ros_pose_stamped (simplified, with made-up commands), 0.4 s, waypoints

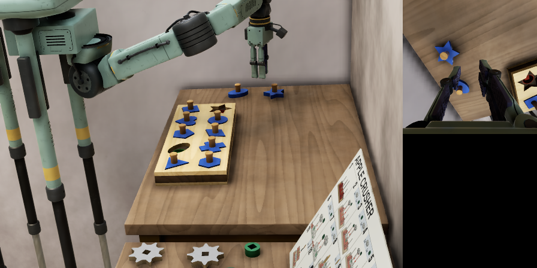R 691 237 108, -1 -1 -100, -34 -94 1, 35. Base. Camera 842 -1661 751, -17 90 -41, 99 15 -8
pose: {position: {x: 0.6914, y: 0.2368, z: 0.1083}, orientation: {x: 0.985, y: -0.171, z: -0.003, w: 0.004}}
gripper: {position: 0.0351}
base: {forward: 0.0000, left: 0.0000, turn_left: 0.000}

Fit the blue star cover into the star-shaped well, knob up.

pose: {position: {x: 0.7239, y: 0.2916, z: 0.0779}, orientation: {x: 0.950, y: -0.314, z: 0.001, w: 0.003}}
base: {forward: 0.0000, left: -0.0002, turn_left: 0.000}
